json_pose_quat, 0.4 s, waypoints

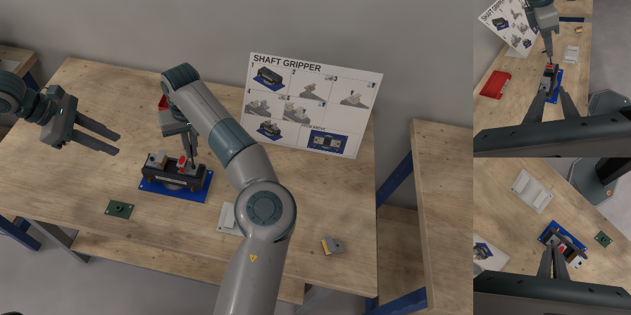R 642 165 191, 0 0 -100, -76 66 0, 5. L 524 321 252, 39 -49 -78, -78 -63 0, 35. Base. Camera 249 -193 941, 49 26 -83, 51 -86 3
{"right": {"position": [0.642, 0.165, 0.191], "rotation": [0.002, -0.415, 0.910, 0.001], "gripper": 0.005}, "left": {"position": [0.524, 0.321, 0.252], "rotation": [0.144, 0.850, -0.408, 0.300], "gripper": 0.035}, "base": [0.000, 0.000, 0.000]}

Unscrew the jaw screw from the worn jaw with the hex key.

{"right": {"rotation": [-0.001, -0.790, 0.613, -0.002], "gripper": 0.000}}
